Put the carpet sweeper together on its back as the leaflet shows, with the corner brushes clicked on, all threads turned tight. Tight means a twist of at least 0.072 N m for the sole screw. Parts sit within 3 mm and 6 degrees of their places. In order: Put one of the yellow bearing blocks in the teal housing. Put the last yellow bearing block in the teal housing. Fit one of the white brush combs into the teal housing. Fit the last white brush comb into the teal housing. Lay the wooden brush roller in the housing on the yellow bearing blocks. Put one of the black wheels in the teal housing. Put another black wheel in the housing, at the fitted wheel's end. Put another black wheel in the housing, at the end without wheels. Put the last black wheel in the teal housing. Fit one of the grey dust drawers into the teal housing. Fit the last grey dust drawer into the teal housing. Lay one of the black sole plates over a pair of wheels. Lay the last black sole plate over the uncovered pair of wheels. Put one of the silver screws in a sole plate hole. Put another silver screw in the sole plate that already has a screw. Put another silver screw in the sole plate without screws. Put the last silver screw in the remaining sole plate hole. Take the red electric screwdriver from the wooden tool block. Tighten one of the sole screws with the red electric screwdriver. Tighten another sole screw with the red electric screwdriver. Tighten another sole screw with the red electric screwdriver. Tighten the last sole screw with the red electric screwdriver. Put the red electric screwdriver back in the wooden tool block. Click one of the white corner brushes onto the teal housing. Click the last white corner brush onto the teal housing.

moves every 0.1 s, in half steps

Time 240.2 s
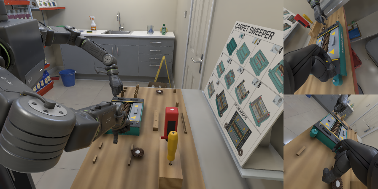C526 R479621397500600500517500599036t512506594i513573595m505537562r491534555l482533550e459547309 L464619483500600500459500591000t514471590i516454591m505464559r492466553l482467548e396545534

L499508498
L499504498
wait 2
L498500497
hold
L497500495
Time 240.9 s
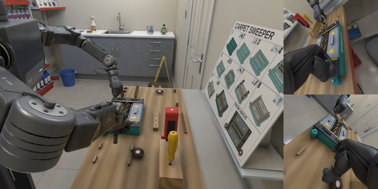C526 R479621397500600500517500599036t512506594i513573595m505537562r491534555l482533550e459547309 L465620482500600500459500591000t514471590i516454591m505464559r492466553l482467548e397545534

hold
L497502500
L497504500
L499506498
L499504498
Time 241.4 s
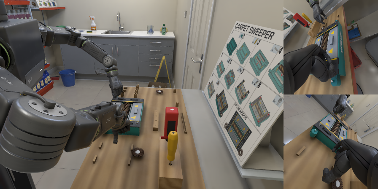C526 R479621397500600500517500599036t512506594i513573595m505537562r491534555l482533550e459547309 L464621482500600500459500591000t514471590i516454591m505464559r492466553l482467548e397545534

hold
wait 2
Rt501499501i500501501m500500501
Rt501497504i501505505m500501510
Rt502491509i503511509m499510528
Rt501487508i504513507m499535539
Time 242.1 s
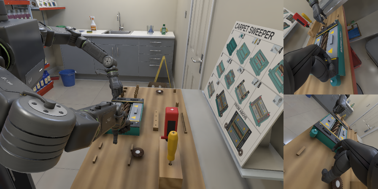C526 R479621397500600500517500599043t513503599i514579601m505537574r491534555l482533550e459547309 L464621482500600500459500591000t514471590i516454591m505464559r492466553l482467548e397546534

Rt500487505i505510504m500546533
Rt499493501i505504501m501542515
Rt499496499i503501500m501524502
Rt499499500m501511499
hold
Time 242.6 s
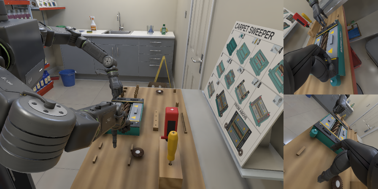C526 R479621397500600500517500599081t513490603i520587605m505588605r491534555l482533550e459547309 L464621482500600500459500591000t514471590i516454591m505464559r492466553l482467548e397546534

hold
hold
hold
R511486495t500510501i500497500m500494500 Lt500499500i500501500
R525468490t500515501i500491500m500489500 Lt499500500i500501500
R546446482m500488500 Lt500501500i500499500
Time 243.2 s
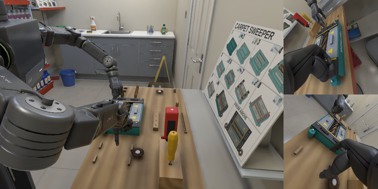C526 R482618396500600500517500599067t512501605i519578607m505582605r491534555l482533550e459545308 L464621482500600500459500591000t514471590i516454592m505464559r492466553l482467548e397546534

R560430477500498500500t500505500i501495499m500489500 Lt500502500i500498500
R570416475500496500500t500502500i501501499m500495500 Lt501503500i500497500
R575410474t500502500i500501500m499500500 L499496498t500506501i499492500m500500501r500500501l500500501
R575408474500496500500t500507500i500499500m500499500 L497478500t500504500m500500502r500500502
R576408473t500501500i500499500 L502456499499500498500
